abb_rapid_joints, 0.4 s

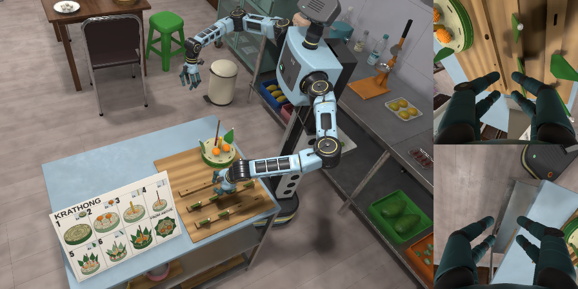R joints 70 55 -84 89 -94 72 87, 516 -261 953, 5 17 -98, -59 80 11, 36, tips 19 -26 131, 19 26 131, -19 26 131, -19 -26 131. L joints 65 79 -85 90 -72 55 97, 478 390 948, 21 -36 -91, -6 92 -38, 17, tips 19 17 131, 19 -17 131, -19 -17 131, -19 17 131. Torso joints 799. Base. Camera 749 1115 2076, -20 -63 -75, -98 18 11
T_ROB_R: MoveAbsJ [70.1,54.9,-83.5,88.7,-94.4,72.3,86.6], vmax, fine, tool0;
T_ROB_R: g_MoveTo 35.7;
T_ROB_R: Set_thumb [18.6,-26.2,131.2];
T_ROB_R: Set_index [18.6,25.7,130.8];
T_ROB_R: Set_middle [-18.6,25.7,130.9];
T_ROB_R: Set_ring [-18.6,-25.9,130.9];
T_ROB_L: MoveAbsJ [64.6,78.7,-84.9,89.5,-72.5,55.4,97.1], vmax, fine, tool0;
T_ROB_L: g_MoveTo 17.3;
T_ROB_L: Set_thumb [18.7,16.5,131.3];
T_ROB_L: Set_index [18.6,-17.0,131.0];
T_ROB_L: Set_middle [-18.6,-16.9,130.9];
T_ROB_L: Set_ring [-18.6,17.0,130.9];
Set_torso [799.3];
Set_base [0.0,0.0,0.0];

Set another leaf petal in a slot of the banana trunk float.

T_ROB_R: g_MoveTo 36.1;
T_ROB_R: Set_thumb [18.6,-26.3,130.5];
T_ROB_R: Set_index [18.6,26.4,130.7];
T_ROB_R: Set_middle [-18.6,25.3,130.9];
T_ROB_R: Set_ring [-18.6,-25.4,131.1];
T_ROB_L: MoveAbsJ [60.3,79.5,-85.8,84.1,-66.6,49.6,99.6], vmax, fine, tool0;
T_ROB_L: g_MoveTo 17.9;
T_ROB_L: Set_index [18.6,-17.4,131.0];
T_ROB_L: Set_middle [-18.6,-17.3,130.9];
T_ROB_L: Set_ring [-18.6,17.4,130.9];
Set_base [0.0,0.1,0.0];
